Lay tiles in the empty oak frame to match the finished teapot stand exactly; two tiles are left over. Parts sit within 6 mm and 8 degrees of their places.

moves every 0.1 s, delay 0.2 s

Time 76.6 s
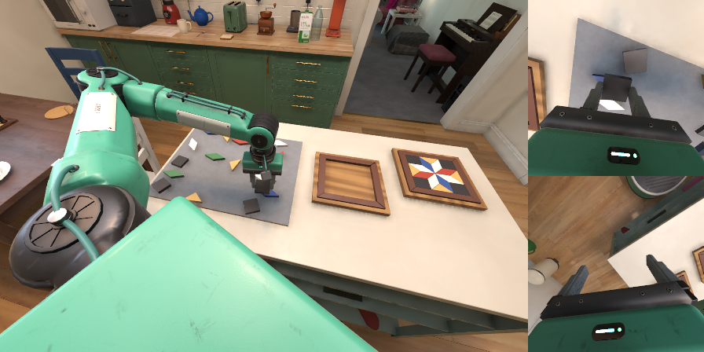C549 R653571239499600500421499562110e627510150 L503629347499600499401499510048e412558363 E538549

L551498505e554499513
L550499505500503500500e553498509
L550500505500503500500e552500506
L550501505500503499500e551501503
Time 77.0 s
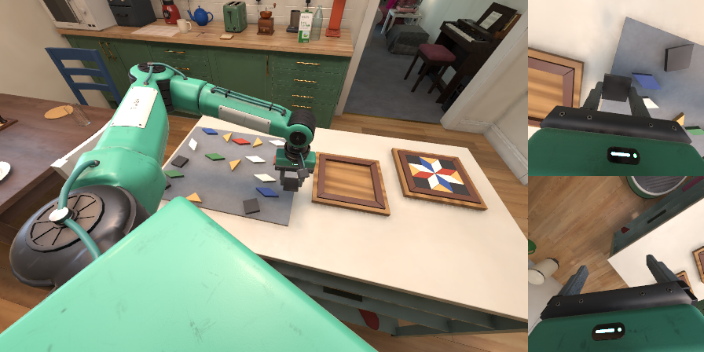C549 R653571239499600500421499562110e627510149 L523629349500600500401500514048e436558370 E538549

L547503504500503499500e546503500
L542505504501503499500
L535509504501503499500
L527511503500503499500
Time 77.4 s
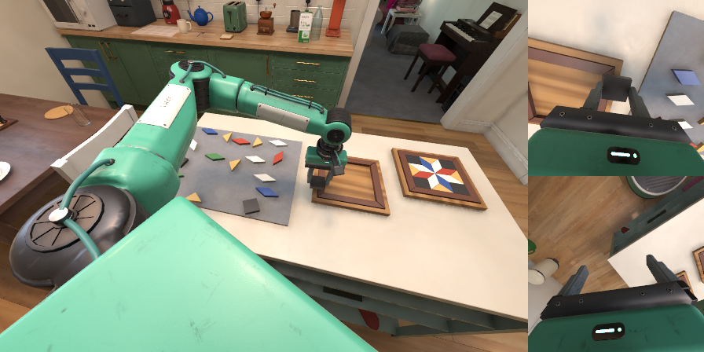C549 R653571239499600500421499562110e626510149 L548630351499600499402499519048e458558371 E538549

L517512502
L508511501500501500500
L502506501
L500501501
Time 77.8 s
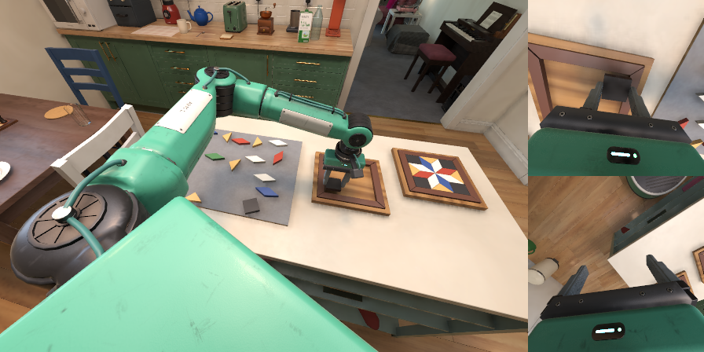C549 R653571239499600501421499562110e626510149 L561634352500600499403500522048e470562370 E538549

L499499500
hold
hold
hold
L498499500
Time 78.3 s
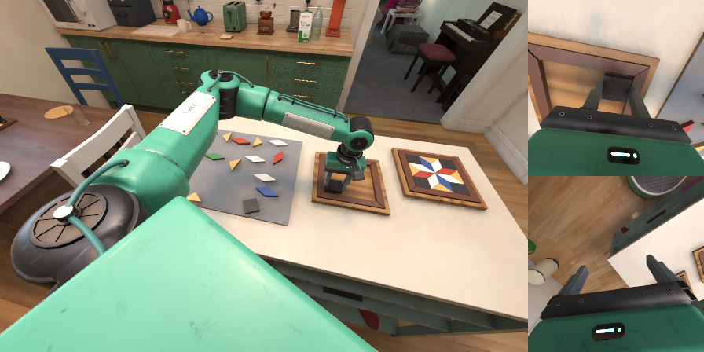C549 R653571239499600501421499562110e626510149 L562636352499600499403500523048e472563369 E538549

L497499500
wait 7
L499500500500500499500
L499502500
L498504500
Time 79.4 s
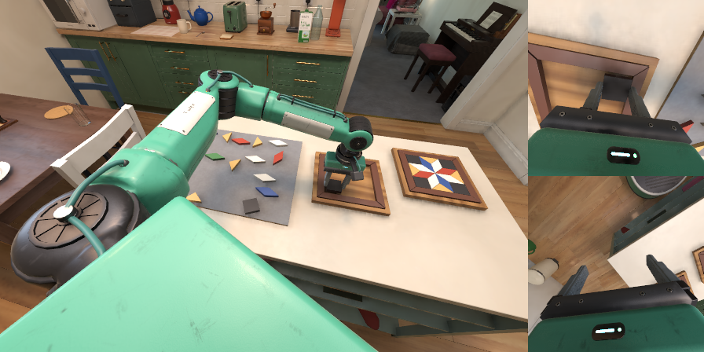C549 R653571239499600501421499562110e626510149 L561636352499600499403500523048e471563369 E538549

L498505500
L498505500
L499503500
hold
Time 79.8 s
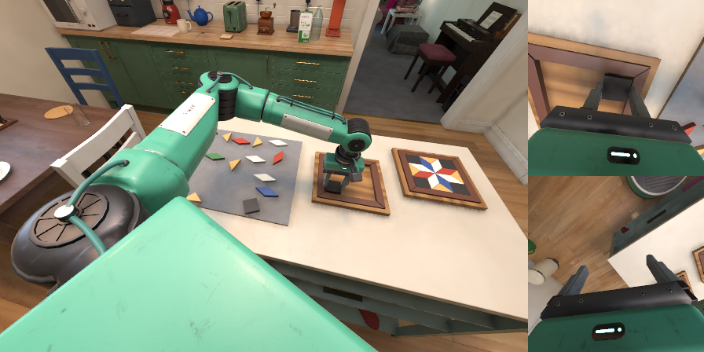C549 R653571239499600501421499562110e626510149 L561638353500600499403500523048e471564369 E538549

hold
hold
L496499498
L494499497
hold
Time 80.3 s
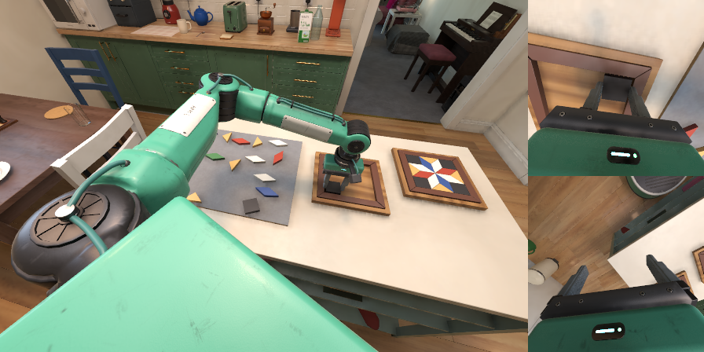C549 R653571239499600501421499562110e626510149 L562639353500600499403500523048e471565369 E538549

L498500499500500500510
L499500499500500500507
L499499499
hold
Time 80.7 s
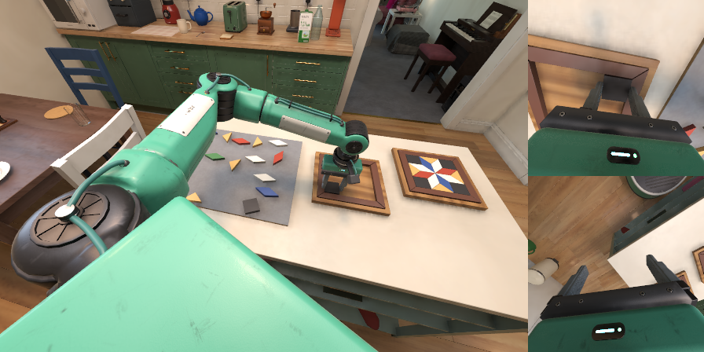C549 R653571239499600501421499562110e626510149 L560639352500600499403500523049e470565369 E538549

hold
hold
L498494500
L497487500500500500504
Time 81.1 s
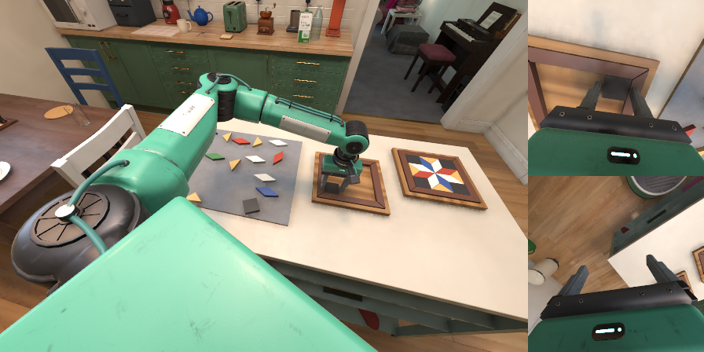C549 R653571239499600501421499562110e626510149 L560639352500600499403500523055e470565370 E538549

L489482502
L479481504500501500500e481489503
L467485508500502500500e468488504
L458490510500502500500e460492503
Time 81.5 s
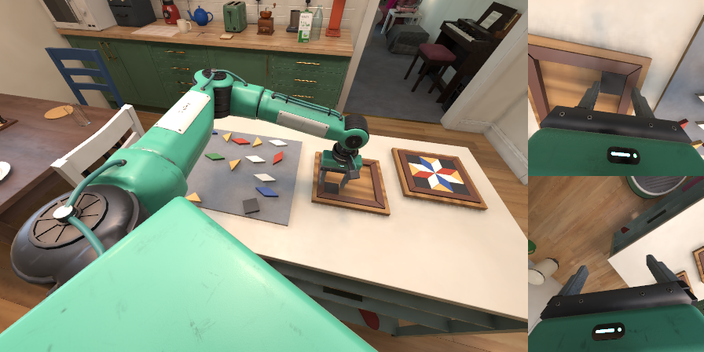C549 R653571239499600501421499562110e626510149 L558635352500600500403500523059e468563370 E538549

L451495512500502500500e453498501
L449496513500502500500e450496499
L448499512
L447499512500502501500
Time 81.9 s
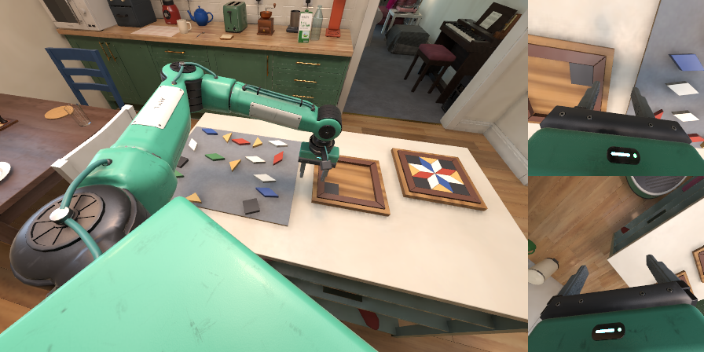C549 R653571239499600501421499562110e627510149 L539630358500600500403500526059e450559371 E538549

L447500513
L447500513500502500500
L448500512500502500500
L448500512500502500500e453498481
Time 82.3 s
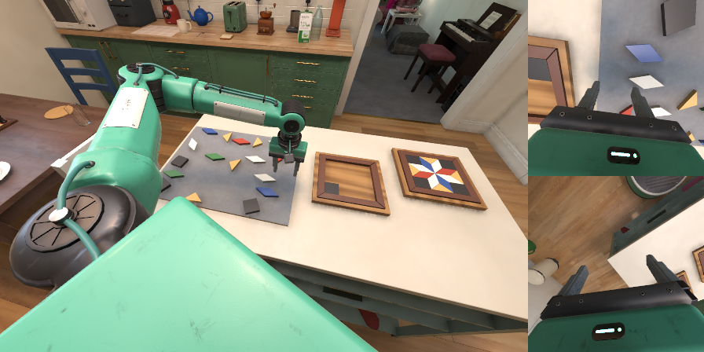C549 R653571239499600501421499562110e627510149 L517630364500600500404500528059e427558368 E538549

L448499512499502501500e454497479
L448499512500502501500e456499476
L448500513500502500500
L449499513500502500500
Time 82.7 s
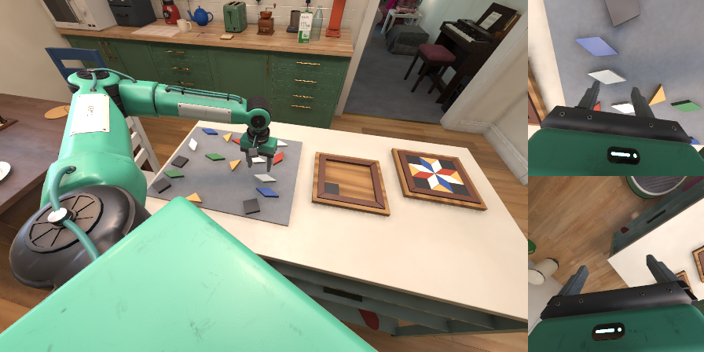C549 R653571239499600501421499562110e627510149 L494630369500600499405500532059e405558359 E538549

L449499512
L448499512500501501500
L448500512500502501500
L449500512500502500500
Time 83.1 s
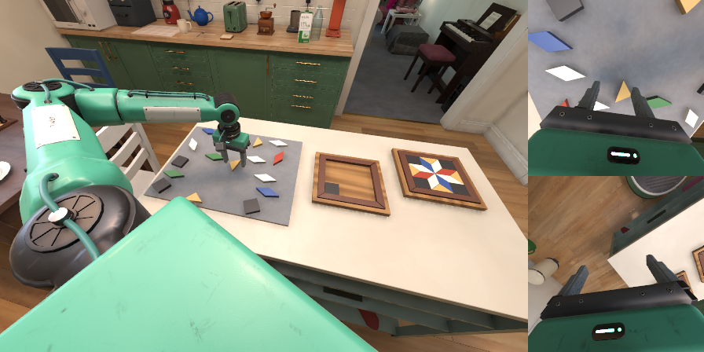C549 R653571239499600501421499562110e627510149 L472630375500600500406501534059e387559346 E538549

L447499512500502500500
L448499512
L448500512501502501500e482502472
L449501512e485504473
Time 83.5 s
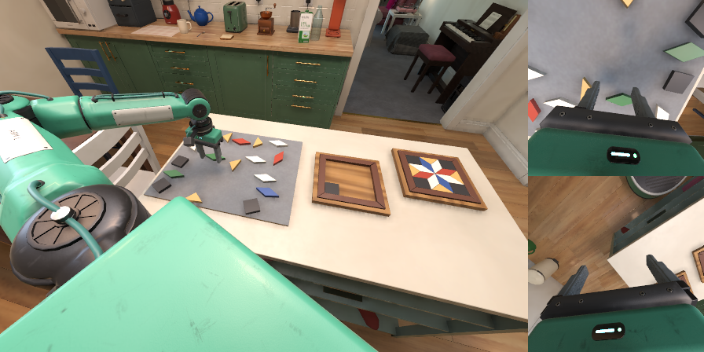C549 R653571239499600501421499562110e627510150 L449631381501600499407501537059e374559332 E538549

L452502511500502500500e487503478
L456504510500502500500e490500482
L464507508500502501500e494501488
L473508506
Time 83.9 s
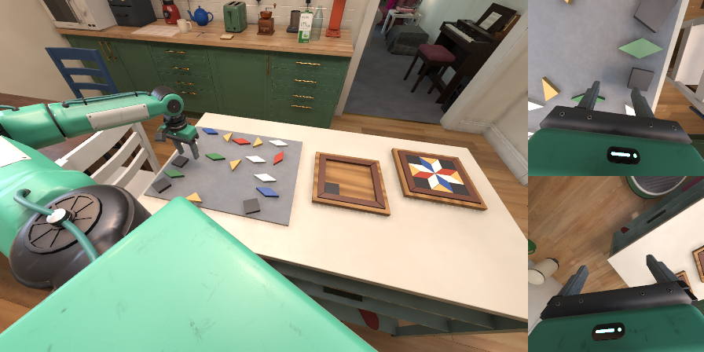C549 R653571239499600501421499562110e627510150 L428631387501600500408501540059e366560320 E538549

L482508504501501500500
L489508502
L495505500
hold
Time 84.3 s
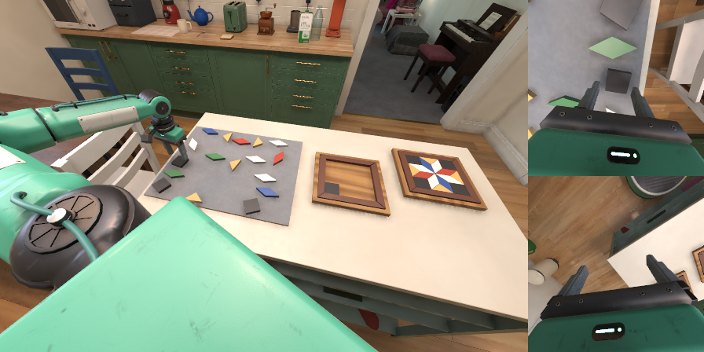C549 R653571239499600500421499562110e627510150 L417635390500600500409500542059e364560316 E538549

hold
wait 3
L502498498
hold
hold
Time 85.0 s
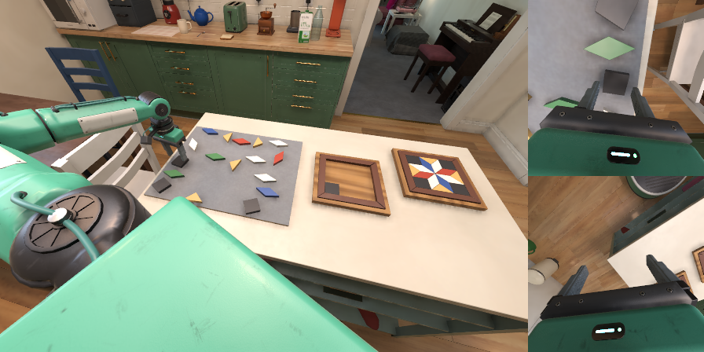C549 R653571239499600500421499562110e627510150 L416636390500600500409500542059e364560316 E538549

hold
L500506500
L500512500
L500512499
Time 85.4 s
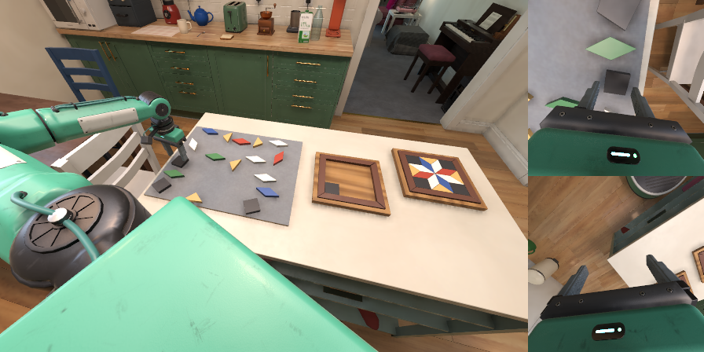C549 R653571239499600500421499562110e627510150 L417636390500600500409500542059e364560316 E538549

L500509499
L500506499
hold
hold
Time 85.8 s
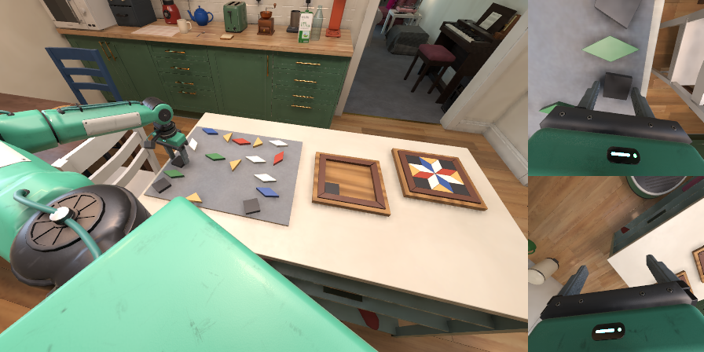C549 R653571239499600500421499562110e627510150 L417641390500600500409500542059e365560317 E538549

L500499499500500500460
L499499499500500500460
L499499499500500500460
L500499499500500500490
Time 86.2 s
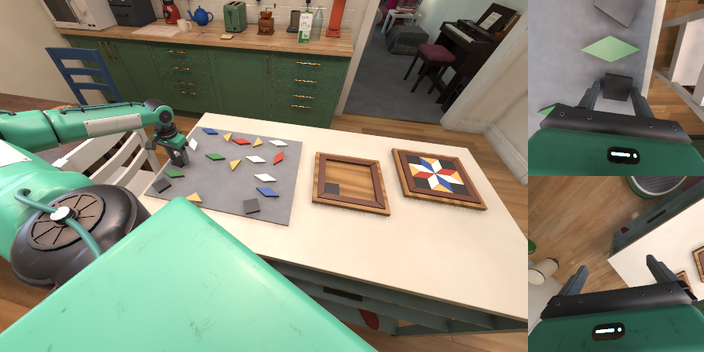C549 R653571239499600500421499562110e627510150 L417642390500600500409500542056e365560318 E538549

L500499499500500500490
L500499499500500500490
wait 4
L500490499
L502481499
L510476498500499500500
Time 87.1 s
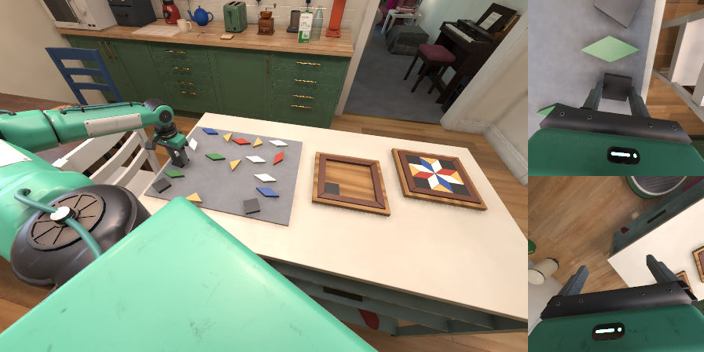C549 R653571239499600500421499562110e627510150 L417642390500600500409500542048e365560318 E538549

L521474498
L533479498500498500500
L542487497
L549492497500498500500
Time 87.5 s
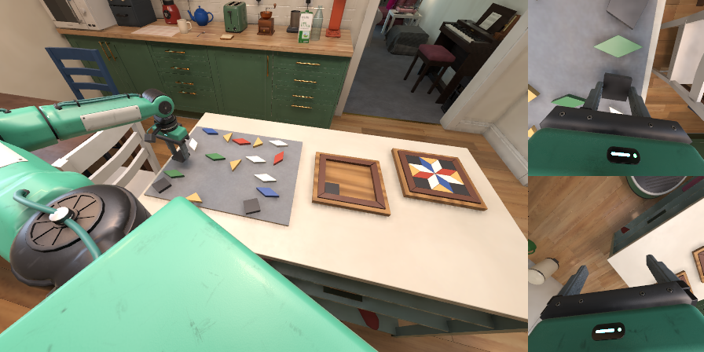C549 R653571239499600500421499562110e627510150 L422633390500600500409500541048e365560318 E538549

L553495497
L554498497500498500500
L554499496
L554498496500499499500
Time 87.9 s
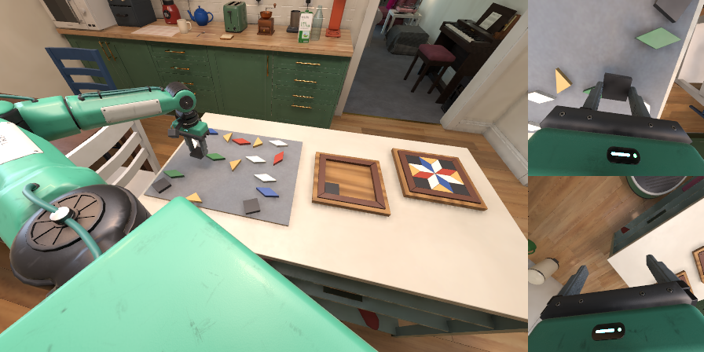C549 R653571239499600500421499562110e627510150 L442629389500600500408500538048e372559329 E538549

L554498497500498499500e532498535
L553499497e535497534
L553499497500498500500e538498533
L553499496e541499532
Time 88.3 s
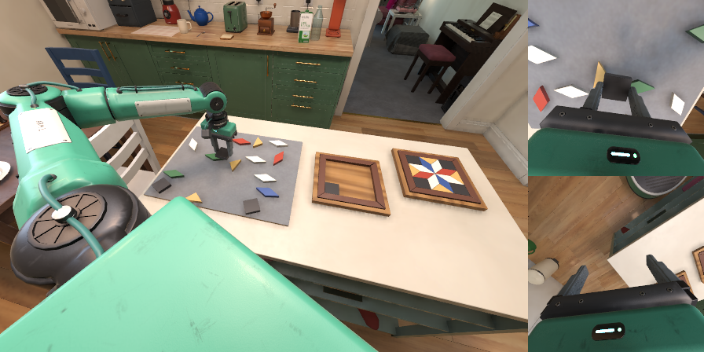C549 R653571239499600500421499562110e627510150 L466629387500600500407500536048e385559344 E538549

L554498496500498499500e543498528
L554498497e546498526
L553498497501499500500e547498524
L553498497501498500500e550499522
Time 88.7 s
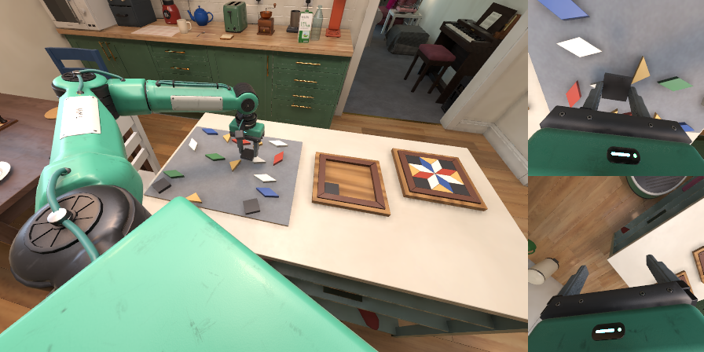C549 R653571239499600500421499562110e627510149 L490629386500600499406500533048e402558357 E538549

L553499497e548499518
L553499496500498499500
L553499497
L553498497500498500500
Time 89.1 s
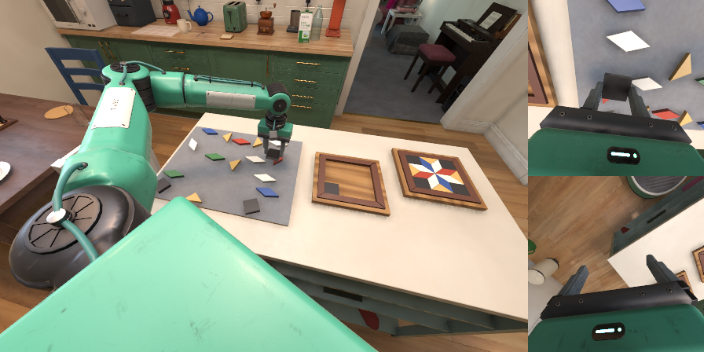C549 R653571239499600500421499562110e627510149 L513629385500600500405500531048e423557367 E538549

L553499497
L554499497501498499500e554501504
L552500497e553500501
L549503497500499499500
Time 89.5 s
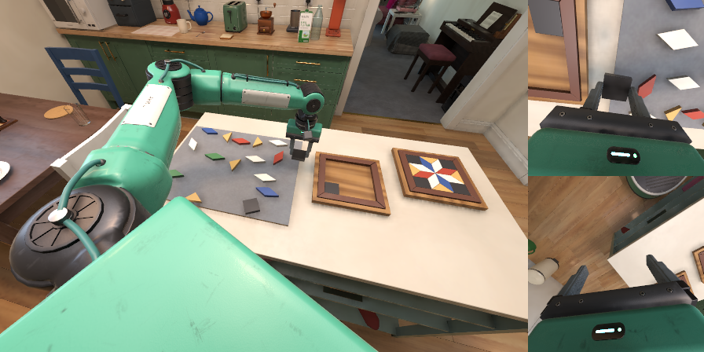C549 R653570239499600500421499562110e626510149 L537628383499600499404499528048e446558371 E538549

L545506497500498499500
L536508498
L527511499501499500500
L517512500501499500500
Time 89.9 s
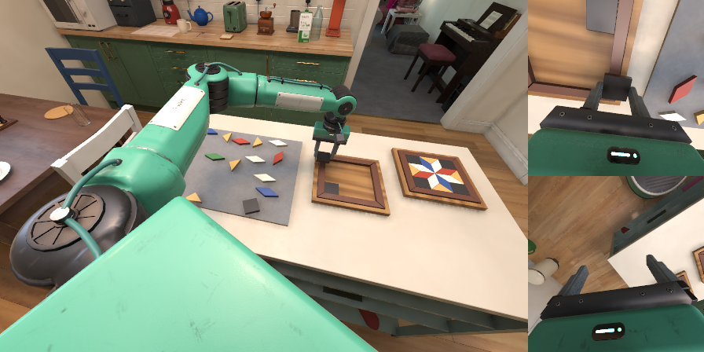C549 R653571239499600501421499562110e626510149 L559630382500600499403500525048e467560370 E538549

L509511500
L503506500500499499500
hold
hold
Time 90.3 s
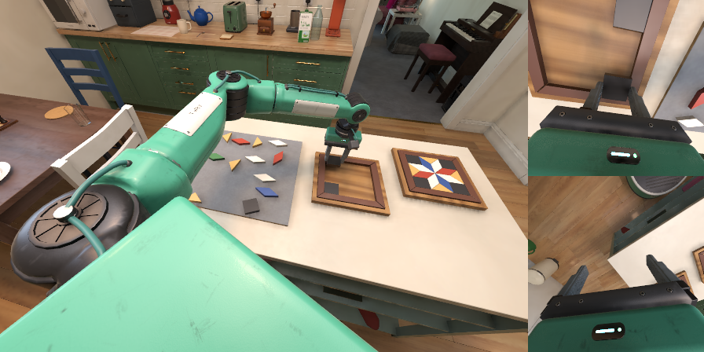C549 R653571239499600501421499562110e626510149 L568636381499600500403499524048e477563368 E538549

hold
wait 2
L498499500
L497499500
hold
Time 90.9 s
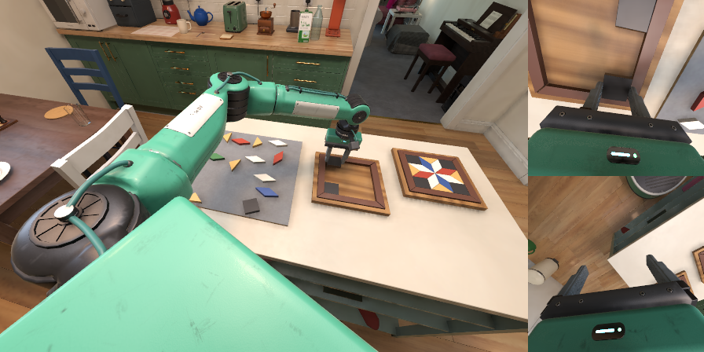C549 R653571239499600501421499562110e626510149 L569636381500600500403500523048e477564368 E538549

hold
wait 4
L498500500
L498501500
L499503499
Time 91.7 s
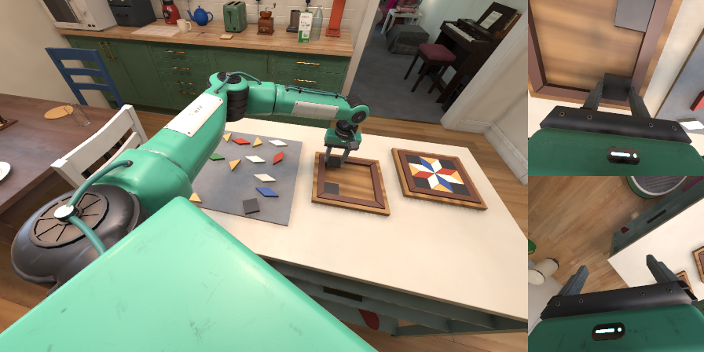C549 R653571239499600501421499562110e626510149 L568636382500600500403500523048e477564368 E538549

L499504499
L499504500
L498504500
L498504499
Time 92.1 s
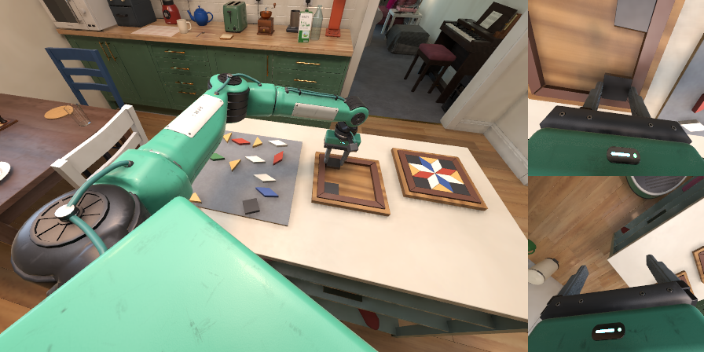C549 R653571239499600501421499562110e626510149 L568638382500600500403500523048e477564368 E538549

Le502499499
L499499500
hold
hold
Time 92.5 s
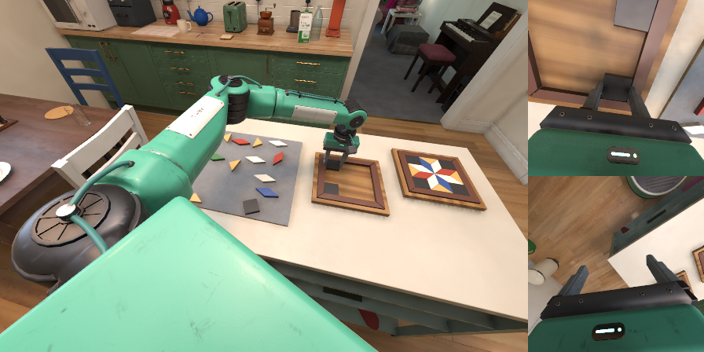C549 R653572239499600501421499562110e626510149 L568640381500600500403500523048e477566368 E538549

L497498502
L495498504
L496499503
L498499501500500500510
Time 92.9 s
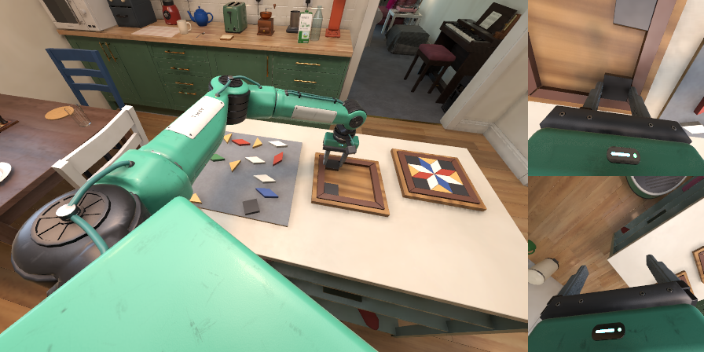C549 R653572239499600501421499562110e626510149 L568640382500600500403500523048e477566368 E538549

L499499500500500500507
hold
hold
hold
